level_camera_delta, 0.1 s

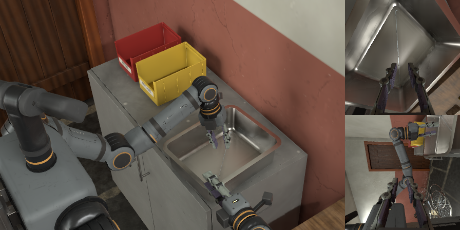R 15 1072 888, -48 9 87, 4 100 -8, 24. L 60 1274 1221, 20 98 -5, 94 -20 -26, 30. Camera 1382, -5 68 73, 100 8 0

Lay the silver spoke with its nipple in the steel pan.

R500500500500500500500 L501447500498500495500
